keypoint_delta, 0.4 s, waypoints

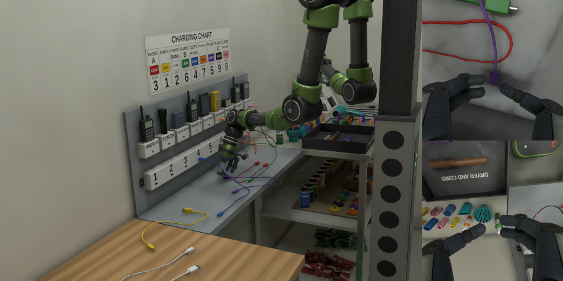R 452 428 2087, -20 97 11, -49 -1 -87, 21, tips 0 -19 129, 12 19 131, -12 19 131. L 29 625 1688, -7 95 32, -54 23 -81, 21, tips 0 19 129, 12 -19 131, -12 -18 131. Base. Camera 646, -2 27 96, 100 6 0

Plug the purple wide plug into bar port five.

R499500500503500504498500497t500500500i500500500m500500500 L515494520477498462476515455t500500500i500500500m500500500 B500499500
